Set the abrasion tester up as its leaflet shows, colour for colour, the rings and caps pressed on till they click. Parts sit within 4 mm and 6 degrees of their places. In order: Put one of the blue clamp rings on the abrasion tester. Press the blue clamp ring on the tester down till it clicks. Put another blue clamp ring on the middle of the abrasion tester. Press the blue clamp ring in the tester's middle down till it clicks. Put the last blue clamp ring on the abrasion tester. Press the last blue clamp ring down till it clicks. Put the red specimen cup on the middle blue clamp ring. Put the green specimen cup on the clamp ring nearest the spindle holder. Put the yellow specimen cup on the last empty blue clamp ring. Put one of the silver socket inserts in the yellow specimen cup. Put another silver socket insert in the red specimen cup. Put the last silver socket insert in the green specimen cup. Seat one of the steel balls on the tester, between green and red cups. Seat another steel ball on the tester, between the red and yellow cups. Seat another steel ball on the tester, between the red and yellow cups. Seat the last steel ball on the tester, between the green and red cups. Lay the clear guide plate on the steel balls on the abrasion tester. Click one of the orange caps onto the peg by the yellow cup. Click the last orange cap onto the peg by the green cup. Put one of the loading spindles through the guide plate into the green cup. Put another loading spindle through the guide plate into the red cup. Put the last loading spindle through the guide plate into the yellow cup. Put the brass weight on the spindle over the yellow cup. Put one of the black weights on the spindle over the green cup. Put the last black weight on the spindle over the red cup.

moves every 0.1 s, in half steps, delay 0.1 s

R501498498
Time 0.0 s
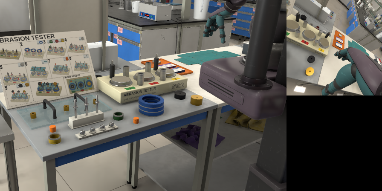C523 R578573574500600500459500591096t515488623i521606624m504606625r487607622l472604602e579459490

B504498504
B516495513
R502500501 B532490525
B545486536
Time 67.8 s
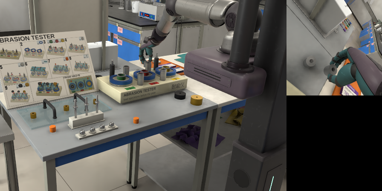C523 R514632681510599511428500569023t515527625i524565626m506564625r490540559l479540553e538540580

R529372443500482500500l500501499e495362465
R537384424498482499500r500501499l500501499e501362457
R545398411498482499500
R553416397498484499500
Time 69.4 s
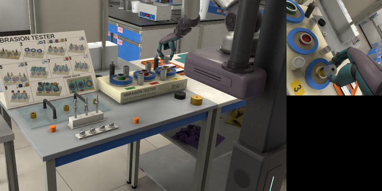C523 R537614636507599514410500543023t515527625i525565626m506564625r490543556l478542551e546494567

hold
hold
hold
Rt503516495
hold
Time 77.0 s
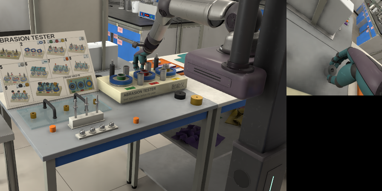C523 R503643670500600500448500585025t515524625i524564626m506564625r490540566l479539559e530543575

Rt500511498i499493499m500499499r500500498l500500499
Rt501515498i499492499m500498498r500500497l500500497
Rt501513498m500496498r500500497l501500497
R501496498r500500497
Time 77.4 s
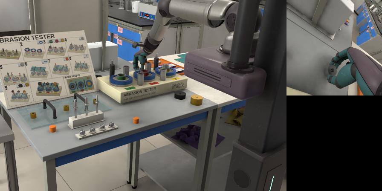C523 R503643670500600500448500585023t514525624i524564626m506563625r490540564l479539557e530543575

R502484496500502500500r500500497l501501497
R502464496500504500500t502512497i498492497
R502436494501508498500r500500497l500500498
R503414488500512500500t503513497r500501497l500500498e475430472
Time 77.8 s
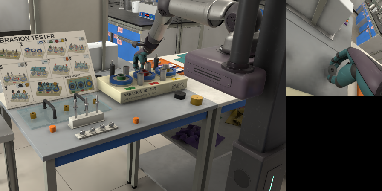C523 R503642670500600500449500586023t514525625i524564626m507563625r490540561l479540555e530542575

R505394474500518500500i499491498l500500498e465410459
R507384457500522500500t503514497m499495498r500501498l500501498e462390442
R510386432500524500500t502515496i498490497r500501498e455384426
R513398410500524500500t502516496m499494498l500501499
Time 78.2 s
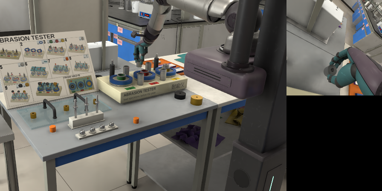C523 R504626666500600500457500590023t515525624i525564626m506563625r490541558l479540552e523524566

R517418390500526500500i498489497m500495498r500501499l500501499
R519440375500526500500r499501499
R520460367499526497500
R521474361499524497500
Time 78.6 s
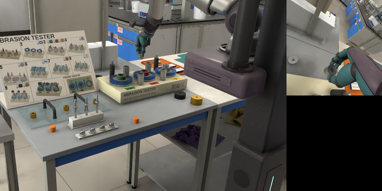C523 R505614653500600501468499595022t515526624i524564626m506562625r490542556l478541551e519511556

R521484361498524499500
R520488363500524500500
R520500373498522499500
R519510391499520497500e479480421
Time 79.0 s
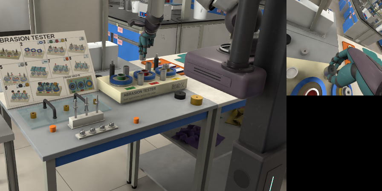C523 R508610629500600501482499598022t515526624i525564626m506562625r490542556l478541551e516496537

R517526420499516497500
R514536447500512500500
R510532472500508500500
hold
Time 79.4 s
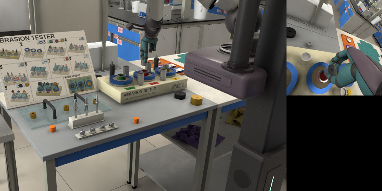C523 R509614617500600500491500600022t515526624i525564626m506562625r490542556l478541551e511499528

hold
R505502498
hold
hold
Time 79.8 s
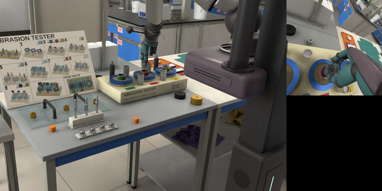C523 R510616616500600500492500600022t515526624i525564626m506562625r490542556l478541551e510500528

R503500499
R507506499498500504500
R509510499498500506500
R508512501499500508500
R504512502499500508500
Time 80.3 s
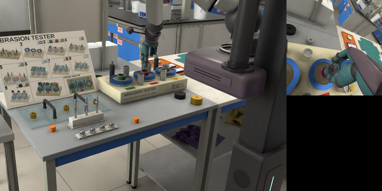C523 R510617616499600499492500600022t515526624i525564626m506562625r490542556l478541551e508503527

R504512502
R504514502
R504514500
R503514499
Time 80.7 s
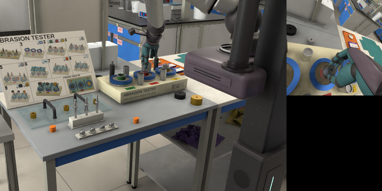C523 R510619616496600499492501600022t515526624i525564626m506562625r490542556l478541551e506506527

R503514499
R503514499
R502514501
R502512501
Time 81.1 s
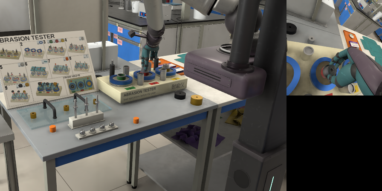C523 R510621616496600499492501600022t515526624i525564626m506562625r490542556l478541551e505510527

hold
R504504500
hold
hold
